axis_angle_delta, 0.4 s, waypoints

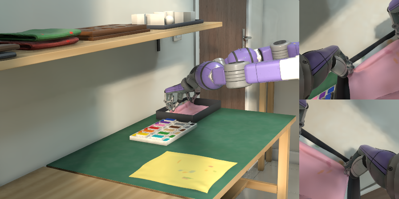R 783 -118 43, 25 0 -97, 97 2 25, 0, tips 17 32 124, 23 44 124, 6 43 123, -10 43 56. L 774 76 44, 25 0 -97, -97 -2 -25, 0, tips 16 -38 123, 24 -47 125, 6 -46 124, -10 -43 56. Base. Camera -202 1750 544, 53 -82 -23, -84 -54 -3

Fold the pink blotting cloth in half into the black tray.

right position: -0.1 0.0 0.7; thumb: 0.5 4.2 -2.3; index: -0.7 -1.7 -1.0; middle: -0.3 -1.6 -1.2; ring: 0.0 0.0 0.0
left position: 0.3 0.0 1.1; thumb: 0.6 -4.0 -2.3; index: -0.9 2.0 -1.1; middle: -0.3 1.9 -1.3; ring: 0.0 0.1 0.1
